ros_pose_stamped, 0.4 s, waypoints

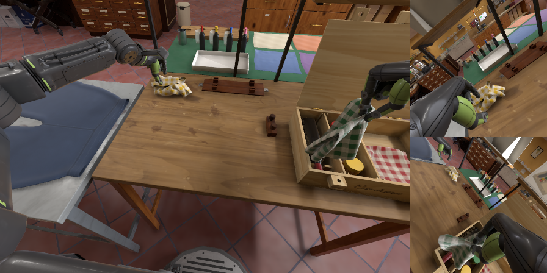R 437 -289 267, 1 1 -100, 92 40 1, 0, tips 16 29 124, 18 43 123, 7 45 63, -10 43 56, -22 42 51. L 680 257 155, 21 -6 -98, -97 7 -21, 21, tips 15 -22 125, 15 -72 125, 7 -44 75, -9 -41 66, -21 -40 59. Base. Head 8 50. Camera 99 11 529, 63 9 -77, 14 -99 0
right_pose: {position: {x: 0.4372, y: -0.2886, z: 0.2666}, orientation: {x: 0.549, y: 0.836, z: 0.005, w: 0.001}}
right_gripper: {position: 0.0000}
right_thumb: {thumb_x: 0.0159, thumb_y: 0.0293, thumb_z: 0.1239}
right_index: {index_x: 0.0181, index_y: 0.0430, index_z: 0.1228}
right_middle: {middle_x: 0.0066, middle_y: 0.0447, middle_z: 0.0627}
right_ring: {ring_x: -0.0096, ring_y: 0.0427, ring_z: 0.0558}
right_little: {little_x: -0.0218, little_y: 0.0416, little_z: 0.0511}
left_pose: {position: {x: 0.6796, y: 0.2568, z: 0.1550}, orientation: {x: -0.676, y: 0.729, z: -0.095, w: 0.055}}
left_gripper: {position: 0.0214}
left_thumb: {thumb_x: 0.0151, thumb_y: -0.0216, thumb_z: 0.1246}
left_index: {index_x: 0.0148, index_y: -0.0723, index_z: 0.1253}
left_middle: {middle_x: 0.0066, middle_y: -0.0437, middle_z: 0.0746}
left_ring: {ring_x: -0.0095, ring_y: -0.0405, ring_z: 0.0659}
left_little: {little_x: -0.0210, little_y: -0.0395, little_z: 0.0593}
base: {forward: 0.0000, left: 0.0000, turn_left: 0.000}
head: {pan: 0.141, tilt: 0.873}

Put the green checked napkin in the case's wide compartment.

right_pose: {position: {x: 0.3752, y: -0.4395, z: 0.2645}, orientation: {x: 0.668, y: 0.744, z: 0.002, w: 0.001}}
right_thumb: {thumb_x: 0.0172, thumb_y: 0.0474, thumb_z: 0.1185}
right_index: {index_x: 0.0211, index_y: 0.0281, index_z: 0.1145}
right_middle: {middle_x: 0.0066, middle_y: 0.0447, middle_z: 0.0626}
right_ring: {ring_x: -0.0097, ring_y: 0.0430, ring_z: 0.0557}
right_little: {little_x: -0.0212, little_y: 0.0408, little_z: 0.0514}
left_pose: {position: {x: 0.6793, y: 0.2560, z: 0.1555}, orientation: {x: -0.676, y: 0.729, z: -0.096, w: 0.055}}
left_thumb: {thumb_x: 0.0153, thumb_y: -0.0214, thumb_z: 0.1246}
left_index: {index_x: 0.0147, index_y: -0.0725, index_z: 0.1253}
left_middle: {middle_x: 0.0066, middle_y: -0.0436, middle_z: 0.0746}
left_ring: {ring_x: -0.0095, ring_y: -0.0405, ring_z: 0.0656}
left_little: {little_x: -0.0208, little_y: -0.0395, little_z: 0.0593}
head: {pan: 0.142, tilt: 0.873}
